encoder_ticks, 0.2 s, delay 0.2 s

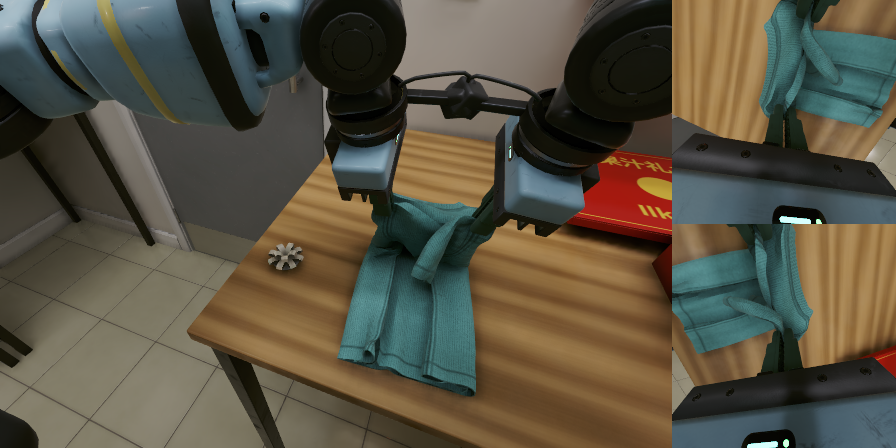R joints 153 26 -103 102 101 -73 -16, 537 -58 116, 30 14 -94, 95 1 30, 4. L joints 143 28 -90 103 93 -83 -14, 536 59 117, 30 -14 -94, -95 -1 -31, 5. Torso joints 301. Base. Head 17 41. Camera 227 25 349, 72 22 -66, 30 -95 0
3792,2343,880,3211,3199,1216,1861,4,3675,2361,1028,3220,3110,1108,1888,5,301,0,0,2048,2245,2517

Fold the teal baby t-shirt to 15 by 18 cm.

3791,2343,880,3211,3199,1216,1861,0,3675,2361,1028,3220,3110,1108,1887,7,301,0,0,2048,2245,2517
